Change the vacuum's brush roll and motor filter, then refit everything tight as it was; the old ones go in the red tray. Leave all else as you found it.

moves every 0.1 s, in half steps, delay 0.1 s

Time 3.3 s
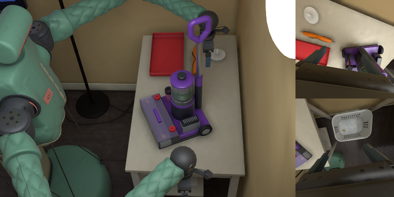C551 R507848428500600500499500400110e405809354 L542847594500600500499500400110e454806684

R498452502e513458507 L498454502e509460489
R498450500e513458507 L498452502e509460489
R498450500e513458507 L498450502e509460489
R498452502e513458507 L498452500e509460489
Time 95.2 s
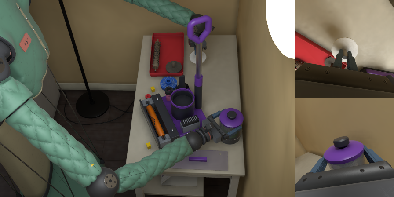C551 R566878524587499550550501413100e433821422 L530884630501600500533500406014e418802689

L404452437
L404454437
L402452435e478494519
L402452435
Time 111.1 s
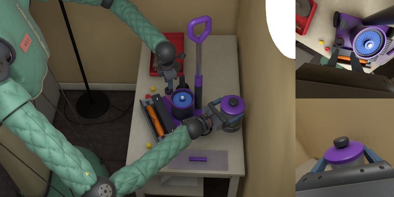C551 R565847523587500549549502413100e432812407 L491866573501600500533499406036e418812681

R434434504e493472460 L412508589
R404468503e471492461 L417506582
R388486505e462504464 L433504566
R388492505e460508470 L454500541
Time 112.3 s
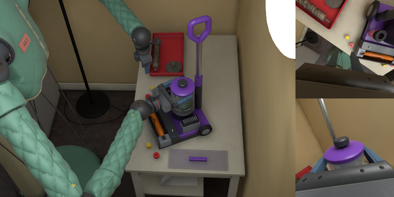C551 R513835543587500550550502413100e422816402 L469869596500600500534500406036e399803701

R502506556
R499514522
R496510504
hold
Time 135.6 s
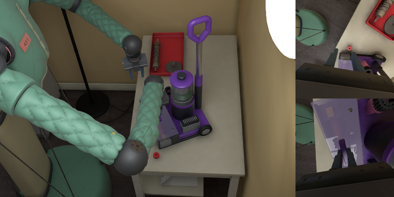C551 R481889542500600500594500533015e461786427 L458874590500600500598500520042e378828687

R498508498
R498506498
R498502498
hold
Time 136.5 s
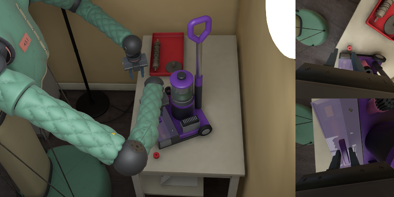C551 R481891542500600500594500533035e461787427 L458874590500600500598500520042e378828687

hold
R498492498 L500498498
R498474496500496500500 L505508493
R493458489500488500500 L513524488
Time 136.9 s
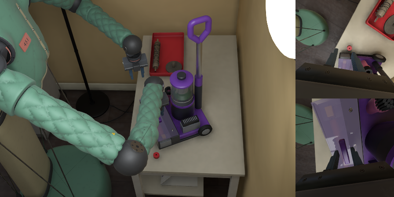C551 R481889542500600500594500534036e461786427 L459874589500600500598500520042e379829686

R480458470500464500500 L522554483e517520472
R466468452500438500506e506450463 L532580478e520526461
R461482438500422500500e501446458 L536588478e519530456
R460494436500420500500e497454460 L530580478e517528456
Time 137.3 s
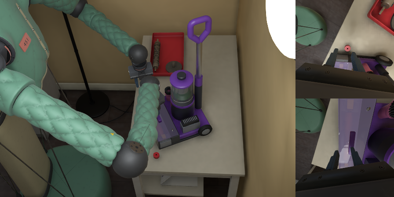C551 R475882533500600500572500569042e462776418 L465890585500600500598500520042e381834679

R464502434500418500500e496458462 L520562486e512522466
R474508434500416500500e496458466 L507542493e508514479
R489516435500418500500e499458474 L502520498
R502526433500418500500e497466478
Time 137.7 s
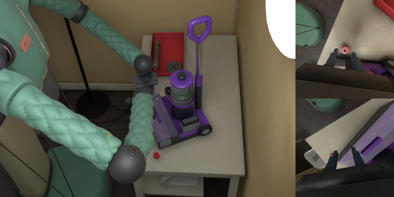C551 R470885519500600500518500598042e461766410 L468901584500600500598500520042e382837675

R516534432500416500500e500468486
R526540433500418500500e501474488
R531540434500422500500e486504480
R529542436500424500500e486508482
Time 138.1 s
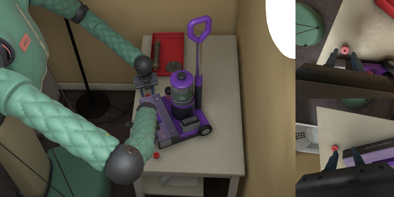C551 R474892506500600501464499593042e460761407 L469901584500600500598500520042e382837675

R519538454500446500500e496506496
R509530477500472498500
R501518492500488498500
hold
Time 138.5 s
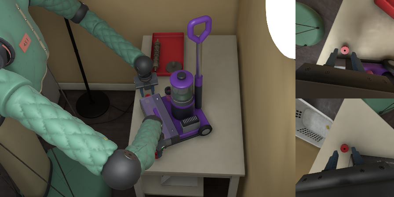C551 R478901498500600501434500575042e458763404 L469901583500600500598500520042e382836675

R498498500
hold
hold
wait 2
R498512500 L498510500
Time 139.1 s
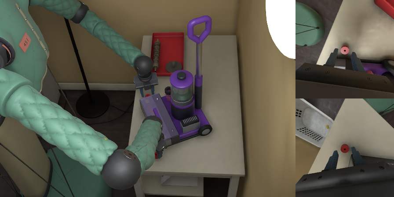C551 R478901498500600500434500575042e458763404 L469901583500600500598500520042e382836675

R498524500 L498524500
R496528500 L498528500
R498522500 L498524500
R498514500 L496514500
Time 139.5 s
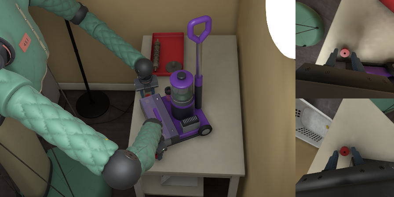C551 R478907498500600500434500575042e458767406 L469907583500600500598500520042e381838673

hold
hold
R498496500500498500460 L500496500500500500460
R498496500500500500460 L500498500500500500460
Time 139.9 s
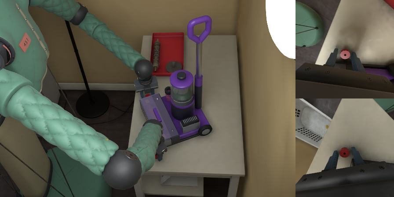C551 R478907498500600500434500575042e458767406 L468907584500600500598500520042e380838673

R498498500500500500460 L498498500500500500460
R498498498500500500474
hold
hold
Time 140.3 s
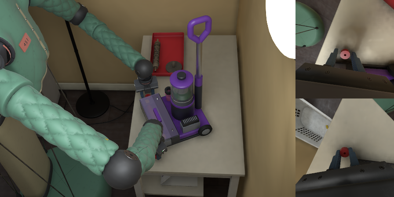C551 R478907498500600500434500575025e458767406 L468907584500600500598500520029e380838673

L500498500500500500471
hold
hold
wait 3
R498478500 L498480498
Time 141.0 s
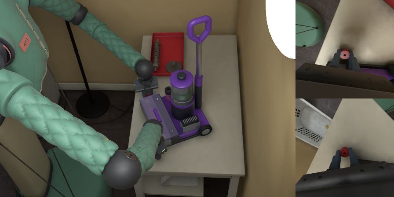C551 R478907498500600500434500575025e458767406 L469907584500600500598500520025e381838673

R498452500 L498458498
R500422500 L498432500e519486510
R507402507 L502414496e527484511
R528416537 L519420474
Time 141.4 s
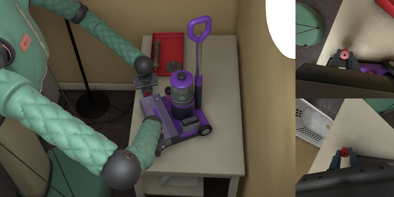C551 R478895498500600500434500575025e458758402 L469897584500600500598500520025e383835676

R554442568 L540436449
R568462583 L551456440
R572468584e548492583 L550472442
R556480568 L531492458
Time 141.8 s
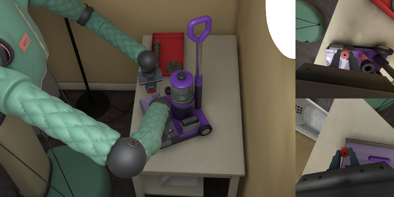C551 R490883512500600500434500575025e467754415 L478885573499600500598501520025e395838665

R536490548 L514506478
R515508524 L501504490
R501522508
R498518500
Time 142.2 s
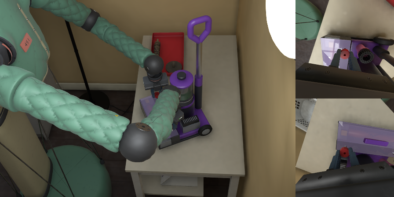C551 R498883521500600500434500575025e470755421 L481885569500600500598500520025e397840662

R500506498
hold
L500498500
hold
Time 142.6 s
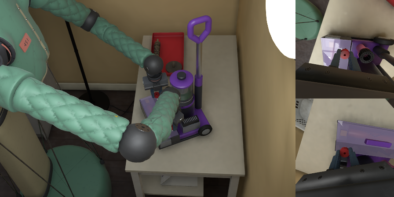C551 R498886522500600500434500575025e470757422 L481886568500600500598500520025e397840662

hold
R496502498 L498504500
R498508498 L498510500
R500508500 L500508500
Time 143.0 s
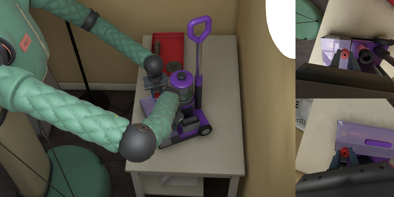C551 R498887521500600500434500575025e470757423 L481887569500600500598500520025e396840662

R500504500 L502504500
R500500498 L500500500
R498500496 L496500502
R496500496 L496500500
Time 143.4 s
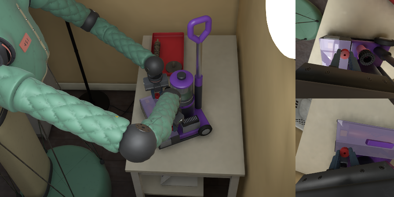C551 R498887521500600501434500575025e470758423 L481887569500600499598500520025e396840662

R494500499 L496500500e510496499
L496500498
R496498502 L496498496
L498498496
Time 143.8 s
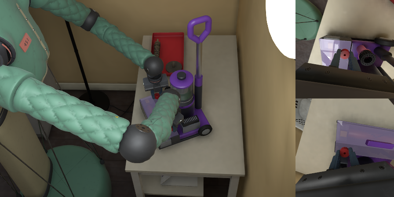C551 R498888521500600501434500575025e470758423 L481888569500600500598500520025e396839663

R498498502 L500498498
R498502500 L500502500
R498506498 L498506500
L498504500
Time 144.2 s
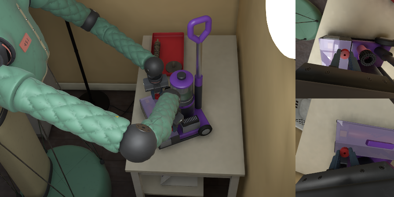C551 R498889522500600500434500575025e470759423 L481889569500600500598500520025e396840662

hold
hold
R498500500500546500500 L498500500500546500500
R498500500500592500500e489532495 L498500500500592500500e550456532
R498500500500608500500 L498500500500608500500
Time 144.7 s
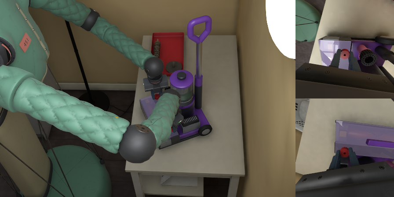C551 R498889522500600500444500583025e469760422 L481889569500600500600500507025e398838664

R498500500500610500500 L498500500500610500500
R498500500500610500500e485538492 L500500500500610500500e556450528
R498500500500608502500 L500500500500610500500
R498500500500610502500 L500500500500610498500
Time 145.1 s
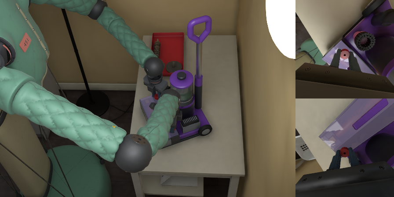C551 R498889521500600500532500595025e465769418 L481889569500600500566500425025e411824673

R498500500500612500500e481540494 L500500500500610498500e550452514
R498500500500610500500 L500500498500610500500
R498500502500608500500 L500500498500608498500
R498500502500608500500e481540496 L500500498500608498500
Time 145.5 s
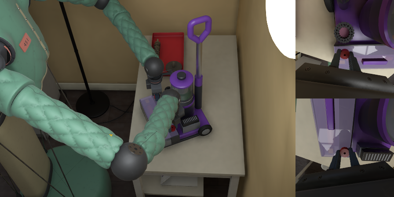C551 R498889521500600500592500540025e460777415 L481889569500600500489500401025e420814677

R498500502502610500500 L500500498500610498500
R498500502502610500500e480542498 L500500498500610498500e542456501
R498500502502612500500 L500500498500610498500
R500500502502610500500 L500500498500610500500
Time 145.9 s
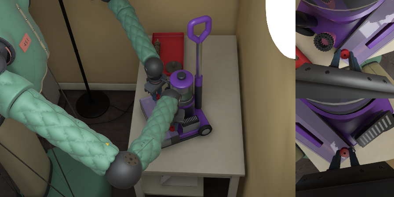C551 R498889521500600500591500459025e455785413 L481889569500600500419500441025e428804679

R500500502502608500500e478542503 L498500498500610500500
R500500502502610500500 L498500498498610500500
R500500500500610500500 L498500498498608500500e538460494
R500500500500608500500 L498500498500608500500
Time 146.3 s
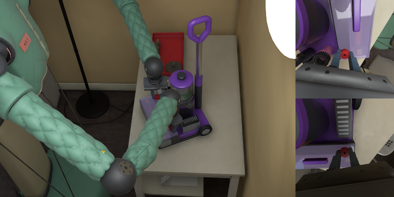C551 R498889521500600500542500409025e451791412 L481889569500600500400500510025e433798679

R500500500500608500500e477542507 L498500498500608500500
R500500500500610498500 L498500498500608500500
R500500500500612498500e475544509 L498500498500610500500
R500500500500610500500 L498500498500608500500
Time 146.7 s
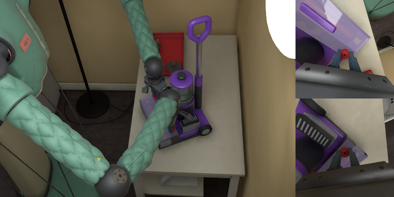C551 R498889522500600500453500412025e443802412 L481889569500600500448500585025e442787679

R500500500500602500500e475542513 L498500498500602500500e533462486
R500498500500566498500 L498500498500564500500
R500498498500524500500 L498500498500522500500
hold
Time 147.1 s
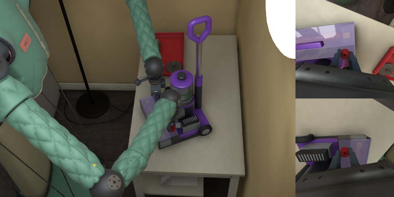C551 R498889522500600500412500452025e439808412 L481889569500600500503500600025e446781678

hold
L498496500500500500500
hold
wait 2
R500498498500500498511 L498498498500500500511
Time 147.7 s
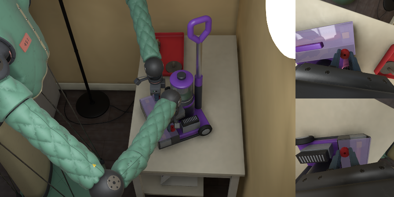C551 R498889522499600500411500454025e439808412 L481889569500600500505500600025e446781678

hold
R500498498500500500500
hold
R498498500500498500500 L498496498500496500500
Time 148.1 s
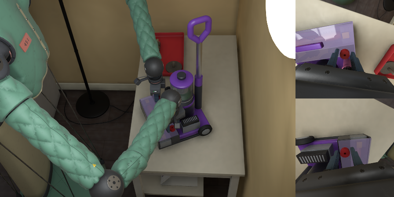C551 R498889521500600500411500454036e439808412 L481889568500600500505500600036e446781678

R496498500500464500500 L498498498500460500500
R496498500500420498500e527470503 L496500500500418500500
R498496498500396498500 L498498500500396500500
R500496500500390500500 L498498500500392500500
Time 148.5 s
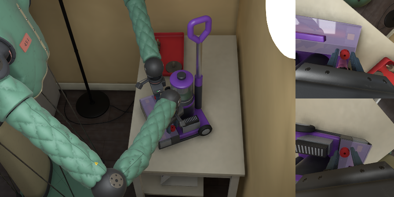C551 R498889522500600500436500423036e441805412 L481889569500600500465500594036e443785678

R500496500500390502500e535460508 L498498498500392500500
R498496500500394500500 L498498498500394500500e477538497
R500496498500392500500 L498498498502390500500
R498498498500394500500e529462511 L498498498502392500500
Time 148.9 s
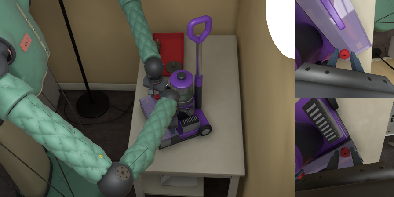C551 R498889522500600500524500403036e449793412 L481889569500600500404500527036e435796680

R498498498500392500500 L498498498500394500500
R498496498500392500500 L500496500500394498500
R498496500500394500500e528466515 L498498500500392500500e475540491
R498498500500394500500 L498498498500394500500
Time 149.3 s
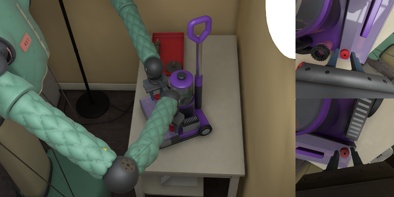C551 R498889522500600500588500452036e455785413 L481889569500600500415499448036e428805679

R500498498500392500500 L500498498500392500500
R498498498500390500500e526464519 L498498498500390500500
R498496498500392500500 L498496500502392500500
R498496500500392500500 L498496500502392500500
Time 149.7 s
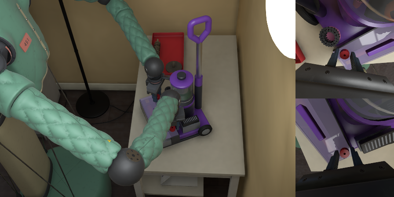C551 R498889521500600500595500532036e460776415 L481889569500600500480500402036e420814677

R496498500500392500500e525470523 L498498498500392500500e469546477
R498496498500392500500 L498498498500394500500
R500496498500392500500 L498498500500392498500
R498498500500392500500e521472524 L498498498502392500500e464548470
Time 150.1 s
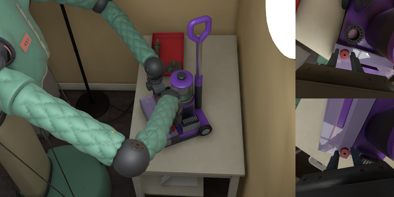C551 R498889522500600500541500591036e464769418 L481889569500600499559500419036e410824673

R498496500500392500500 L498498496502394500500
R498496498500394500500e521472528 L500498498500394500500
R498498498500394500500 L498498498500392500500
R498496500500392500500 L498496500502392500500e459550454
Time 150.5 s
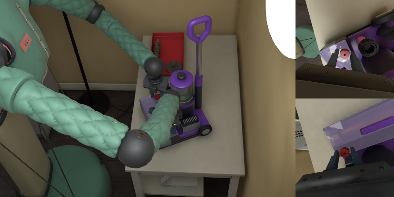C551 R498889522500600500461500592036e469761422 L481889569499600499599501489036e400835666

R498498498500430500500 L498498498502430498500
R498496498500472500500 L498498498502472498500
R498498498
R498498498500500500464 L498498500500500500464
